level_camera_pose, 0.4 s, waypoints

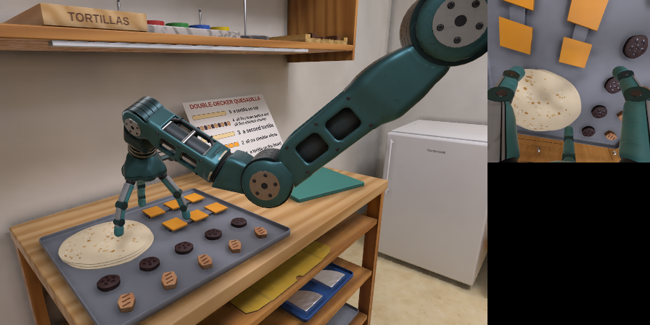R -225 319 674, 0 100 0, 48 0 -88, 148, tips 0 -84 153, 73 42 153, -73 42 153. Base. Camera 384, -1 28 96, 100 3 0
R444580418500600500548500412148t500500500i500500500m500500500 B500500500

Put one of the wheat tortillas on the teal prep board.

R433581424500600500565500424148
